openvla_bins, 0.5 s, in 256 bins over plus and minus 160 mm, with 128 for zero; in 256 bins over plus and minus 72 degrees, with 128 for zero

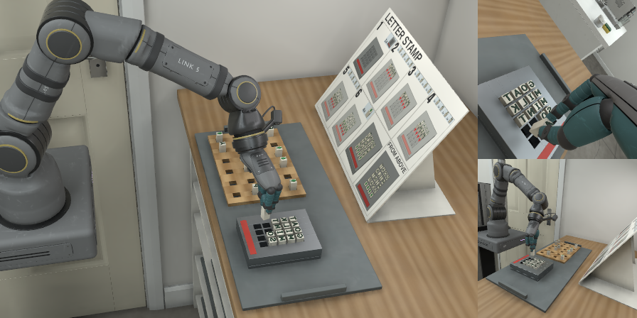R 52 88 1209, -3 77 63, 42 58 -69, 3, tips 14 27 105, 15 46 106, 6 38 53. Base. Camera 913, 3 -78 -63

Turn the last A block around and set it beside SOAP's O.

130 139 129 127 138 137 0 128 128 128 128 128 128 128 128 128 128 128 128
